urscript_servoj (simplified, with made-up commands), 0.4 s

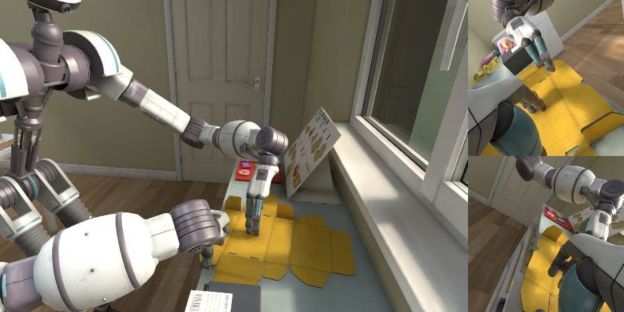R joints 62 43 -43 99 93 -68 -55, 656 -121 821, 1 20 -98, 4 98 20, 39, tips 23 17 143, 22 98 144, 8 55 93. L joints 70 29 -43 87 78 -80 -54, 733 66 819, 2 -2 -100, 0 100 -2, 119, tips 21 12 152, 30 -124 155, 6 -133 152. Torso joints 450. Base. Camera 858 -682 1346, -24 89 -39, 96 27 1
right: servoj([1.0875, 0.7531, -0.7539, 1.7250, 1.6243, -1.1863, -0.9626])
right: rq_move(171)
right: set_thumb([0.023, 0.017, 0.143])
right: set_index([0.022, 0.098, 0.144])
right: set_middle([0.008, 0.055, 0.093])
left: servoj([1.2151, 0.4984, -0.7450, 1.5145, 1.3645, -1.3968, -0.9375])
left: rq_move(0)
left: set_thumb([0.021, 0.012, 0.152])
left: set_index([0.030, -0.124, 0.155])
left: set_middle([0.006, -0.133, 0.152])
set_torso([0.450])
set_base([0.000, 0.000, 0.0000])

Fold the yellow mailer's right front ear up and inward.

right: servoj([1.1117, 0.7437, -0.7496, 1.7396, 1.6274, -1.2009, -0.9276])
right: rq_move(180)
right: set_thumb([0.023, 0.021, 0.142])
left: servoj([1.2081, 0.4907, -0.7571, 1.4836, 1.3577, -1.3929, -0.9601])
left: rq_move(31)
left: set_thumb([0.022, 0.000, 0.155])
left: set_index([0.030, -0.120, 0.156])
left: set_middle([0.006, -0.128, 0.154])
set_torso([0.449])
set_base([0.000, 0.000, -0.0001])
